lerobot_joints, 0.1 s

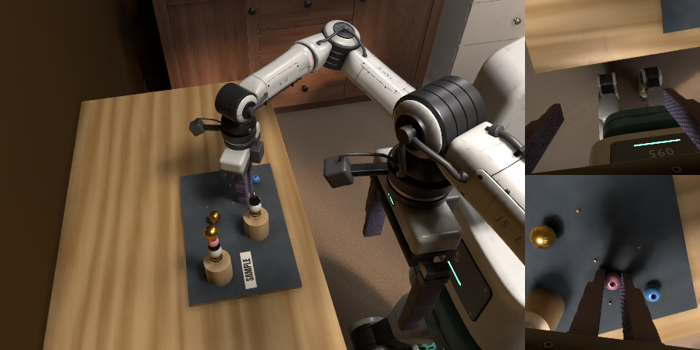R joints 123 57 -113 100 -72 93 -115, 450 -314 23, 0 -1 -100, -42 -91 1, 19. L joints 157 20 -104 86 151 -106 66, 296 75 279, 0 0 -100, 0 -100 0, 128. Torso joints 204. Base. Camera 490 364 807, -8 -68 -73, -99 16 -4
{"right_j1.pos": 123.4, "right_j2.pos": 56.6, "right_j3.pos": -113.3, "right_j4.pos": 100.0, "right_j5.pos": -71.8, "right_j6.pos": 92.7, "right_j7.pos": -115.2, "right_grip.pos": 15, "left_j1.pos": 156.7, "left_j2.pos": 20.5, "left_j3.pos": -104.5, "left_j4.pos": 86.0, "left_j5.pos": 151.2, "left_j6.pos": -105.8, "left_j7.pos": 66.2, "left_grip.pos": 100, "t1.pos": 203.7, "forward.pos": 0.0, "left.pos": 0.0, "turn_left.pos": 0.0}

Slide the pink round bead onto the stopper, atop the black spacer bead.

{"right_j1.pos": 124.8, "right_j2.pos": 56.0, "right_j3.pos": -112.0, "right_j4.pos": 98.7, "right_j5.pos": -70.5, "right_j6.pos": 95.1, "right_j7.pos": -115.4, "right_grip.pos": 7, "left_j1.pos": 156.8, "left_j2.pos": 20.5, "left_j3.pos": -104.5, "left_j4.pos": 86.1, "left_j5.pos": 151.2, "left_j6.pos": -105.7, "left_j7.pos": 66.2, "left_grip.pos": 100, "t1.pos": 203.8, "forward.pos": 0.0, "left.pos": 0.0, "turn_left.pos": 0.0}
